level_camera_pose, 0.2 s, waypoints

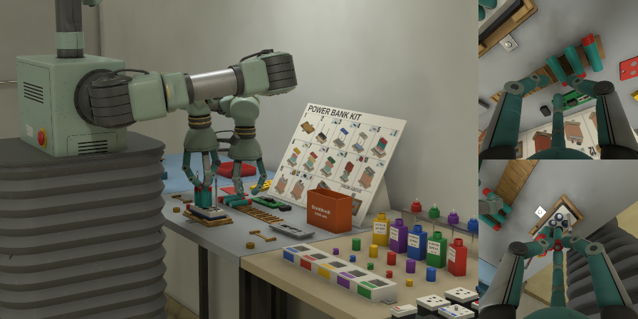R -95 472 2014, 5 100 8, -69 9 -72, 14, tips 0 -15 146, 13 7 147, -13 7 146. L 13 526 2146, 0 100 0, -52 0 85, 31, tips 0 23 147, 21 -12 146, -21 -12 147. Base. Camera 577, 0 20 98, 100 1 0
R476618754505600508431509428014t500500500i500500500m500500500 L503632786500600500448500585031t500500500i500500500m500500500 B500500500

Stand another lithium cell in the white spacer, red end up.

R476618754505600508431509428000t500505498i493495496m506497497 L503634786500600500448500585031
